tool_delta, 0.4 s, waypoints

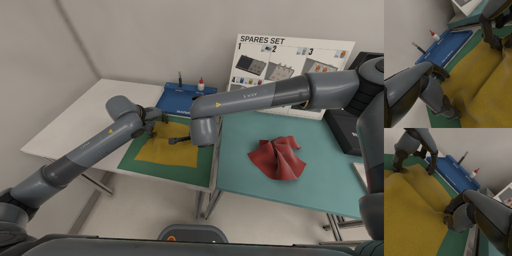R 9 489 338, -1 100 1, -3 -1 100, 0, tips 18 44 121, 25 59 124, 6 60 123, -14 43 56. L -152 488 415, 0 100 4, -48 4 -88, 82, tips 16 3 123, 28 -95 125, 6 -95 124, -13 -41 66. Base. Head 2 50. Camera 1257, 0 77 64, 100 0 0

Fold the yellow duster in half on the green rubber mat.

R500500501501499500500t502521490i499486495m500490495r500500500 L491504503501500500498t501496501i500500500m500500500r500500499 B500500500
